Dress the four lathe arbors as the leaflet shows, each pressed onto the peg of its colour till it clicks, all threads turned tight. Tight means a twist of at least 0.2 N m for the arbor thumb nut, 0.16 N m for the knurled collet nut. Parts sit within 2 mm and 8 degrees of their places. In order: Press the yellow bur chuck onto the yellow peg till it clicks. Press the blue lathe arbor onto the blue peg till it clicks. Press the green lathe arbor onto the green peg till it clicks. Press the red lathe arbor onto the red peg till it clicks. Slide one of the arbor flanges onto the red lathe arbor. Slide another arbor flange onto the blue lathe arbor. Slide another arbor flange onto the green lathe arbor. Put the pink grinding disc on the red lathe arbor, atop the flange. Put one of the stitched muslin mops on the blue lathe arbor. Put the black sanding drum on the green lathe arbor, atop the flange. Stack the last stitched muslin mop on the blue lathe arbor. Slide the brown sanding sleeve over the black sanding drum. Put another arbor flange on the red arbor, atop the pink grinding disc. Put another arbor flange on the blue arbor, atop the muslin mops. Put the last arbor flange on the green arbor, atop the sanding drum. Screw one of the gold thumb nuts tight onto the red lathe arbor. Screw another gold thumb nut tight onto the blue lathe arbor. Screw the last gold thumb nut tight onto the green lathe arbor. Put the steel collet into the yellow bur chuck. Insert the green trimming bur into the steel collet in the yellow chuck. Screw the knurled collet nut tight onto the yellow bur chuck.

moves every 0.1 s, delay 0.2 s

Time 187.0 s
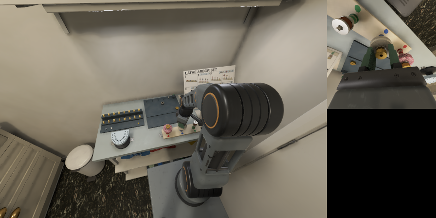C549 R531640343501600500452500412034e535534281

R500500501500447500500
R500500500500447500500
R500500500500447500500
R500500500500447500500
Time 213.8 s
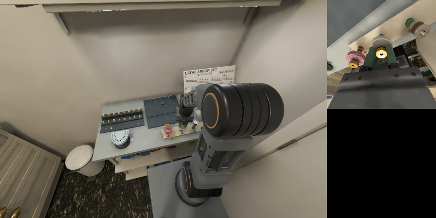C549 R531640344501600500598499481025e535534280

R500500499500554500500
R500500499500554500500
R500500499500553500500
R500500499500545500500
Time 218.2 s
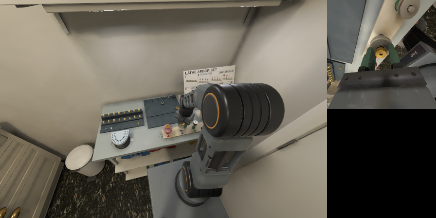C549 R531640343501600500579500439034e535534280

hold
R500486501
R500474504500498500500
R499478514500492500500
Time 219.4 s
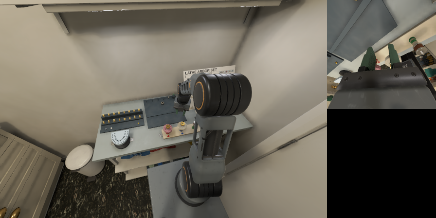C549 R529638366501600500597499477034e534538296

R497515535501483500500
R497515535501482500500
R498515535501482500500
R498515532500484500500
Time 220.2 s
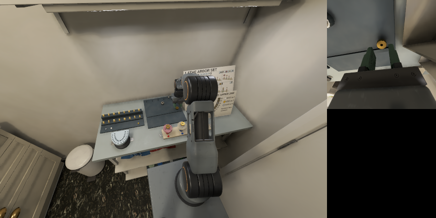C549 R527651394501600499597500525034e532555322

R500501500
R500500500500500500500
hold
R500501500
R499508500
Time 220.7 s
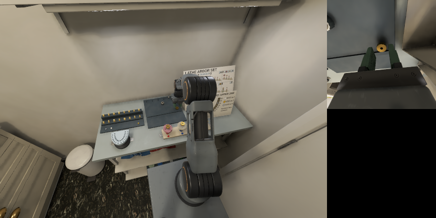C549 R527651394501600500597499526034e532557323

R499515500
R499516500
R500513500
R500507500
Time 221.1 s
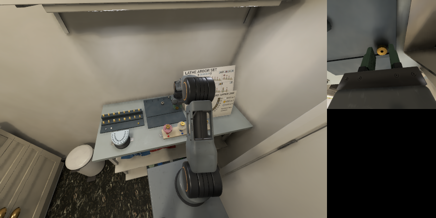C549 R527655394501600500597499526034e532558324

hold
hold
R500500500500500500466
hold
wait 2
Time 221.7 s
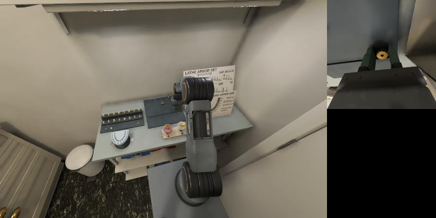C549 R527658394501600500597499526034e532560326

hold
hold
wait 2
R501486497500499500500
R504472492500497500500
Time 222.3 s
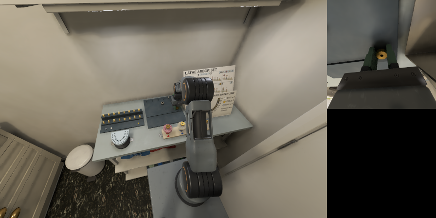C549 R527658394501600500597499526025e532560326

R511466480500492500500
R518469468500488500500
R522473460500485500500
R524478456499483500500
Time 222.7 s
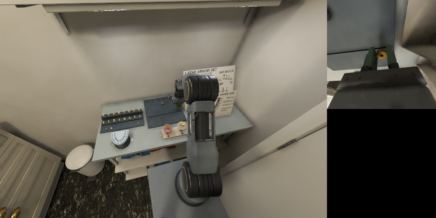C549 R528651392501600500596499529025e533553320

R525482454499483500500
R525483455499483500500
R525482454499483499500
R524484455499483499500
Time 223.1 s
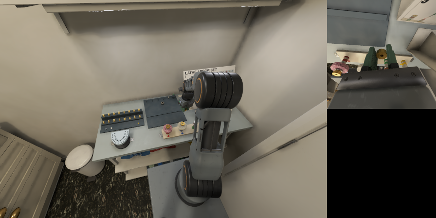C549 R539639372500600501585500553025e537541303

R521492460500485500500
R518501468500487500500
R511505481
R504504493499497499500
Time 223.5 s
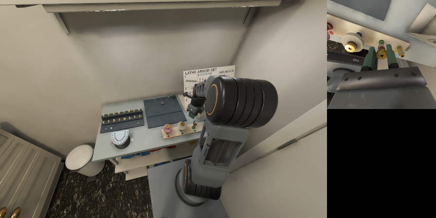C549 R549633354500600501570499571025e539535286

hold
hold
hold
R501504500
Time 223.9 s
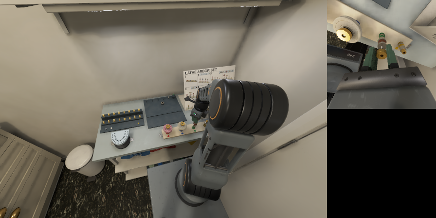C549 R552635349501600500565500576025e539534283

R502507500
R502508500
R500507500
R500506500
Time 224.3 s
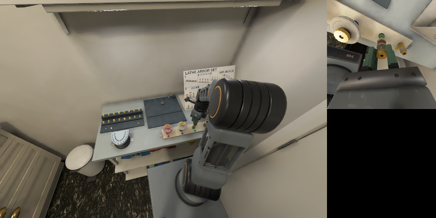C549 R552637349501600500565500576025e539535284

R500506500
hold
hold
R501501500500522500500
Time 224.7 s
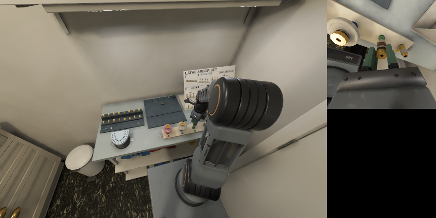C549 R552639349501600500565500576025e540535286

R502501501500545500500
R503501500500554500500
R503501500500554500500
R503501499500554500500
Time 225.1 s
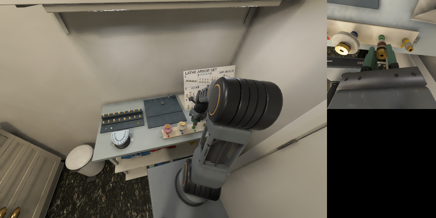C549 R553639350501600500590500544025e540535286

R503501499500555500500
R503501498500555500500
R502501498500555500500
R502501497500554500500
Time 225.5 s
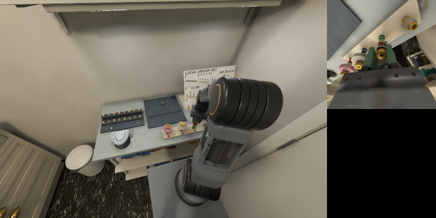C549 R553639350500600500594500466025e540535286

R502501497500554500500
R501501497500555500500
R501501496500555500500
R500501496500554500500
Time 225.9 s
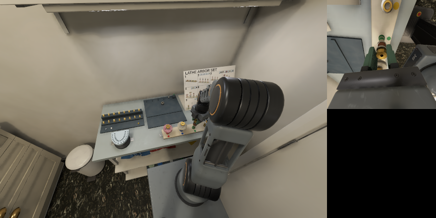C549 R554639349500600500551500414025e540535286

R499501496500554500500
R499501497500555500500
R499501497500555500500
R498501497500555500500
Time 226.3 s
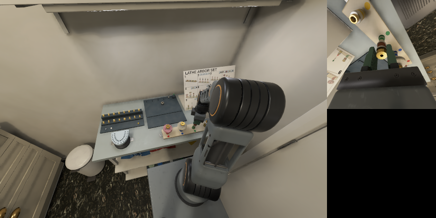C549 R554639348500600500474500403025e540535285

R498501498500555500500
R498501498500554500500
R497501499500551500510
R498501499500532500508
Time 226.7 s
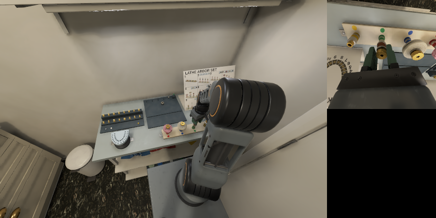C549 R553639348501600500413501451025e540535285

R499501499500512500500
hold
hold
hold
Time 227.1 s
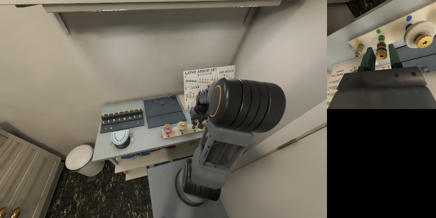C549 R553640348501600500400501497034e539535285

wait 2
R500500502
R501501503500497500500
R501501502500477500500
R500500501500456500500
R500500500500446500500
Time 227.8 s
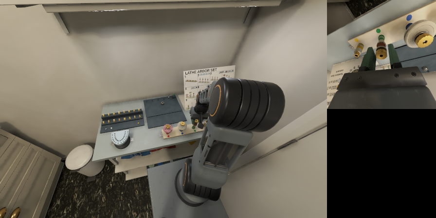C549 R553640348501600500400501496033e540535285

R500500500500444500500
R500500500500443500500
R500500500500443500500
R500500500500443500500
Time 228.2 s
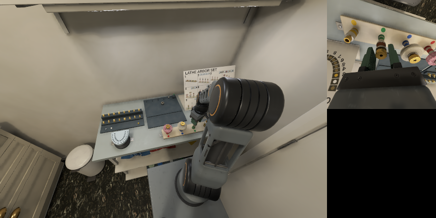C549 R553640348501600500428500431033e540535286

R500500500500444500500
R500500500500444500500
R500500500500444500500
R500500500500443499500
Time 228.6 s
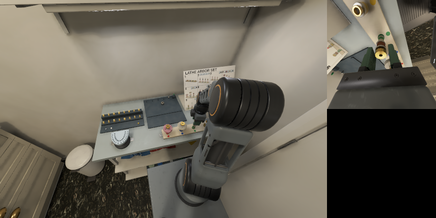C549 R553640348500600500503500400033e540535286

R500499500500443499500
R500499500499443500500
R500500500499444500500
R500500501500444500500
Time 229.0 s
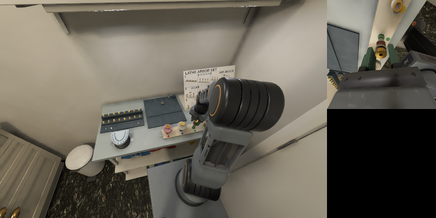C549 R553640348501600500577500436033e540535285

R500500500500443500500
R500500500500443500500
R500500500500444500500
R500500500500444500500
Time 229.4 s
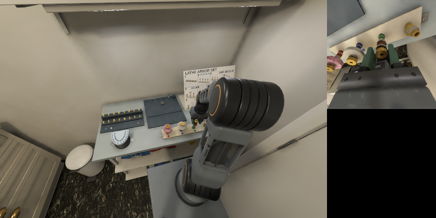C549 R553640348501600500599500514033e540535286

R500500500500444500500
R500500500500444500500
R500500500500444500500
R500500500500443500500
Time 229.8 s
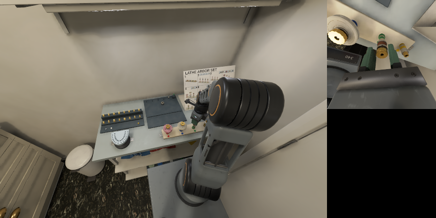C549 R553640348500600500557500582033e540535286

R500500500500443500500
R500499500500444500500
R500499500500444500500
R500500500500443500500
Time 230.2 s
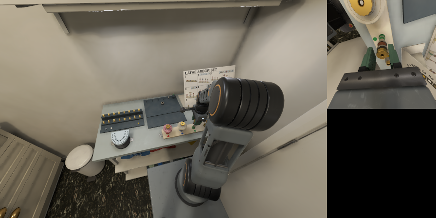C549 R553640348500600500477500597033e540535286

R500500500500447500500
R500500500500467500500
R500500500501488500500
hold
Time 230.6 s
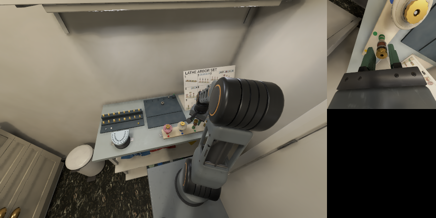C549 R553640348500600499413501550033e540535286

R500500500500500500466
hold
hold
hold
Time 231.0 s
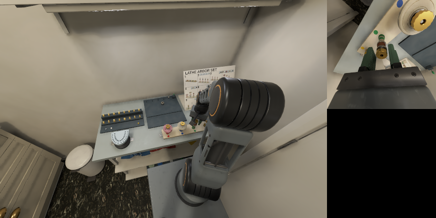C549 R553640348500600500408500540033e540535285

hold
hold
R501500500500504500500
R501500500500524500500
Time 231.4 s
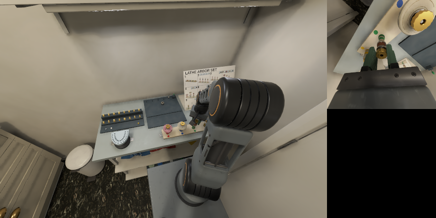C549 R553640348501600500408501540026e540535286

R500500500500545500500
R501500500500554500500
R501500500500556500500
R501500500500557500500
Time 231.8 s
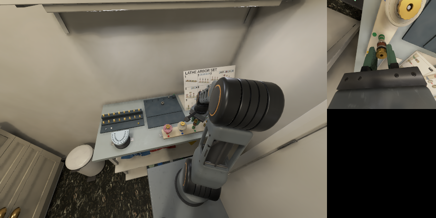C549 R553640348500600500426500568026e540535286

R501500499500557500500
R501500499500557500500
R501500499500557500500
R501500499500557500500
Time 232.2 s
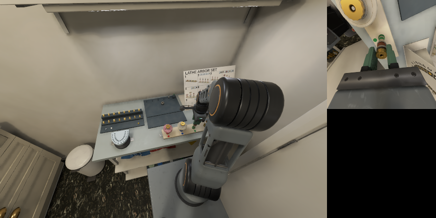C549 R553640349500600500511500599026e540535285

R501500498500557500500
R501500498500557500500
R501500498500557500500
R501500498500557500500
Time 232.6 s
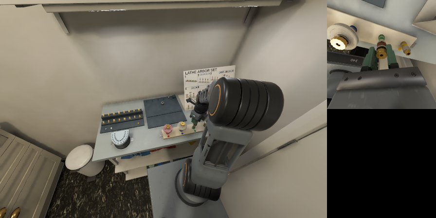C549 R553640349500600500581500558026e540535286

R500500497499557500500
R500500497499557500500
R500500497500557500500
R500500497500557501500
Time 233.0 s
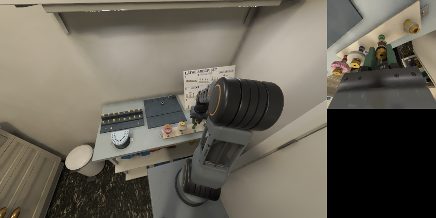C549 R553640349501600500599499489026e540535286

R499500498499557501500
R499500498499557501500
R499500498500557500500
R498500498500557500500
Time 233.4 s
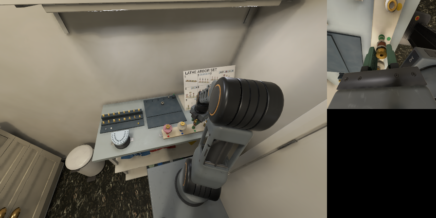C549 R553640349501600500550500413026e540535286

R498500499500556501500
R498500499500557501500
R498500499500557501500
R498500499500557500500
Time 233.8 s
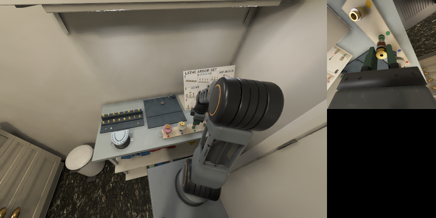C549 R553640349501600500479500402026e539535286

R499500500500557500500
R499500500500557501500
R499500500500553500510
R499500500500533500508
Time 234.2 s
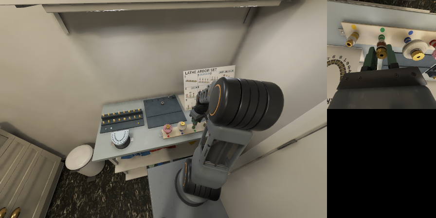C549 R553640348501600500413500450026e539535286

R500500500501513500500
hold
hold
hold
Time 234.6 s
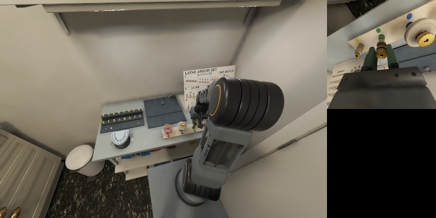C549 R553640348501600500400501500030e540535286

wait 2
R500500500499478500500
R500500500499456500500
R500500500500447500500
R500500500500447500500
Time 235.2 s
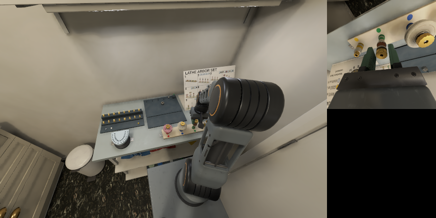C549 R553640348501600500401501488034e540535286

R500500500500447500500
R500500501500447500500
R500500500500447500500
R500500500500447500500
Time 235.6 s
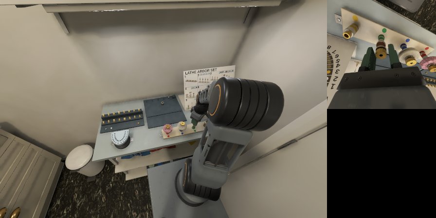C549 R553640348501600500438500421034e540535286

R500500500500447500500
R500499500500447500500
R500499500500447500500
R500500500499447500500
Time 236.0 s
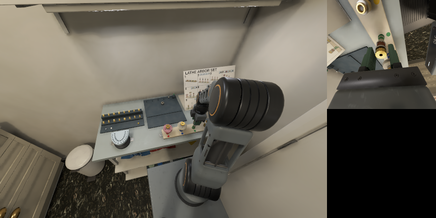C549 R553640349501600500512500401034e540535286

R500500500499448500500
R500500500500447500500
R500500500500447500500
R500500500500447500500
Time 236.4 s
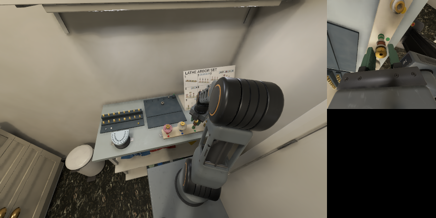C549 R553640348500600500572499431034e540535286

R500500500500447500500
R500500500500448500500
R500500500500447500500
R500500500500447500500
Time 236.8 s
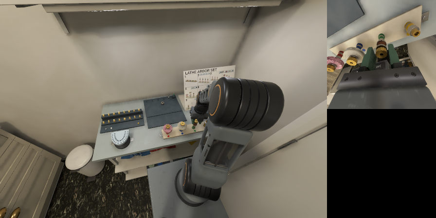C549 R553640348500600500599500511034e540535286

R500500500500447500500
R500499500500447500500
R500499500500447500500
R500500500500447500500
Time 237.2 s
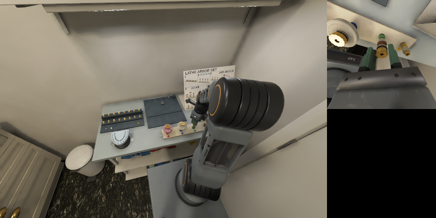C549 R553640348500600500563500578034e540535286

R500500500500448500500
R500500500500447500500
R500500500500447500500
R500500500500447500500
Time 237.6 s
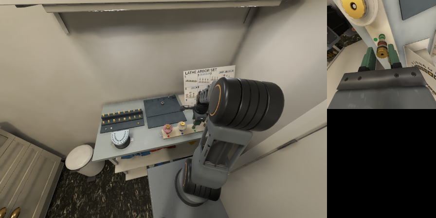C549 R553640348500600499490501599034e540535286

R500500500500447500500
R500500500501451500500
R500500500501469500500
hold
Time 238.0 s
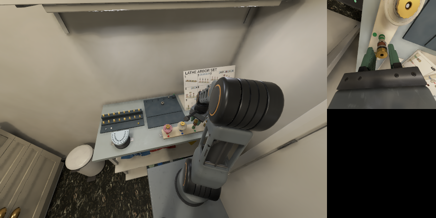C549 R553640348501600499422501563034e540535286

hold
R500500500500500500466
hold
hold
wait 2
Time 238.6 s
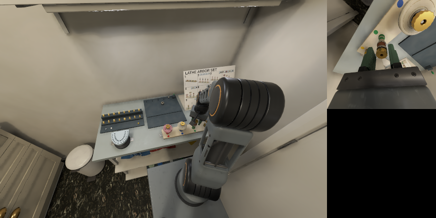C549 R553640348501600500408500539034e540535285

hold
R500500500500504500500
R500500500500523500500
R500500500500544500500
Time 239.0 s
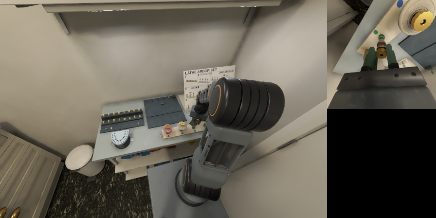C549 R553640348501600500408500539026e540535285

R501500500500555500500
R501500500500557500500
R501500500500557500500
R501500499500556500500
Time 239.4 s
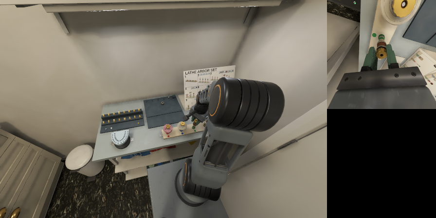C549 R553640349501600500441500581025e540535285

R501500499500557500500
R501500499500557501500
R501500499500556500500
R501500498500556500500
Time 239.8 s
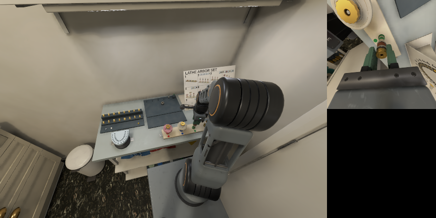C549 R553640349501600500510500599025e540535286

R501500498500557500500
R501500498500557500500
R501500498500557500500
R500500498500557500500
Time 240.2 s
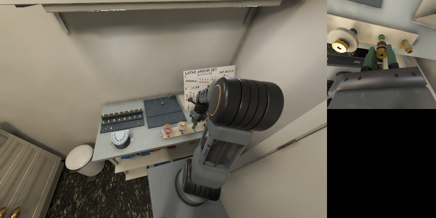C549 R553640349500600500581500559025e540535286

R500500497500557500500
R500500497500557501500
R500500497499557501500
R499500498499556501500
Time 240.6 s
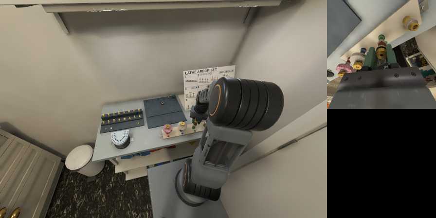C549 R553640349501600501595499469025e539535285

R499500498500556501500
R499500498500557500500
R498500498500557501500
R498500499500557501500
